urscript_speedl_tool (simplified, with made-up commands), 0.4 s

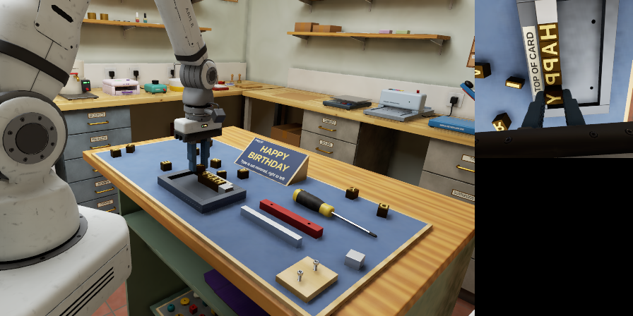R -84 302 785, 1 100 0, -75 1 -66, 25. Base. Camera 360, 2 33 94, 100 -5 0

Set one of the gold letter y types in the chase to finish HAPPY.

speedl(in_tool([0.006, 0.000, 0.026, 0.00, 0.00, 0.00]), a=5)
rq_move(211)
set_base([0.000, 0.000, 0.000])
